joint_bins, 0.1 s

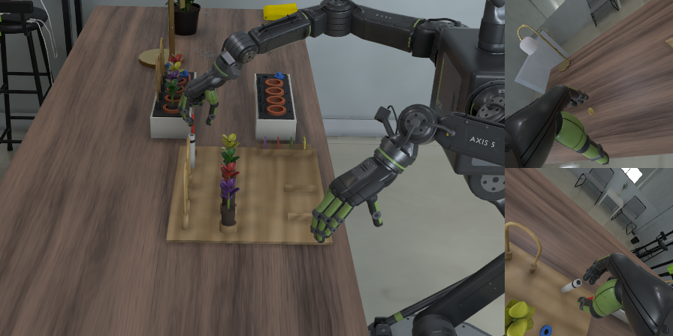R joints 93 37 -101 72 70 -54 45, 661 -230 143, 0 0 -100, 100 -1 0, 30, tips 15 24 125, 23 70 126, 7 70 125, -10 40 66, -21 39 59. L joints 46 107 -34 128 80 -66 48, 369 423 257, 0 0 -100, -96 -26 0, 96, tips 15 12 123, 21 -106 124, 4 -106 125, -13 -107 122, -28 -104 102. Torso joints 357. Base. Camera 576 1563 1008, -3 -87 -49, -100 1 3

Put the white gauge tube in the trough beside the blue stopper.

125 124 129 120 129 130 124 81 128 128 128 128 128 128 128 128 128 128 128 128 128 128 128 128 128 128 128 128 128 128 255 128 128 128 128 128 128 128 128 128 128 128 128 128 128 128 128 128 128 128
